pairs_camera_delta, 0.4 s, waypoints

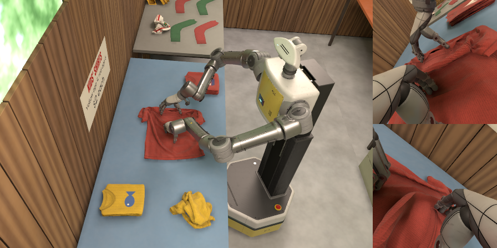R -99 -73 2167, -4 67 74, -100 -7 1, 104, tips 9 -10 133, 25 112 135, 6 113 135, -12 113 132. L -83 72 2041, -4 67 75, 37 70 -61, 68, tips 12 -9 134, 25 -93 135, 7 -93 135, -11 -94 131. Base. Camera 1590, 4 -67 -74

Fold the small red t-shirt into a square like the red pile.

R: position x=-1 y=+3 z=+2 rotation rx=+0.1 ry=-0.1 rz=+0.0 grip=-1 thumb thumb_x=+0 thumb_y=+0 thumb_z=+0 index index_x=+0 index_y=+0 index_z=+0 middle middle_x=+0 middle_y=-1 middle_z=+0 ring ring_x=+0 ring_y=+0 ring_z=+0 | L: position x=+0 y=+2 z=+3 rotation rx=-0.1 ry=+0.1 rz=+0.2 grip=+1 thumb thumb_x=-1 thumb_y=+0 thumb_z=+0 index index_x=+0 index_y=-1 index_z=+0 middle middle_x=+0 middle_y=+0 middle_z=+0 ring ring_x=+0 ring_y=+0 ring_z=+0
